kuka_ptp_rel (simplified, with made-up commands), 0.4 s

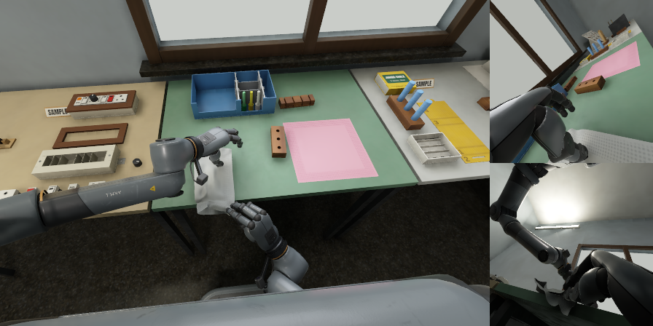R joints -22 20 -47 91 2 59 3, 356 4 789, 70 70 -11, 15 1 99, 0, tips 15 38 125, 24 50 125, 6 50 125, -13 42 60. L joints 40 54 -75 109 5 -21 58, 540 5 812, 24 -27 -93, -63 69 -37, 64, tips 17 -6 124, 27 -86 125, 6 -87 125, -13 -40 67. Torso joints 619. Base. Camera 121 -7 1363, 56 -5 -82, -9 -100 0

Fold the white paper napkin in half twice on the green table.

R: PTP_REL {A1 0.92, A2 -0.23, A3 0.31, A4 -0.45, A5 0.32, A6 -0.35, A7 0.39}
L: PTP_REL {A1 0.98, A2 -0.37, A3 -0.30, A4 -1.30, A5 1.06, A6 0.73, A7 -0.38}
L: GRIP(64.7)
L: SET_thumb({thumb_x -1.4, thumb_y -0.9, thumb_z 0.0})
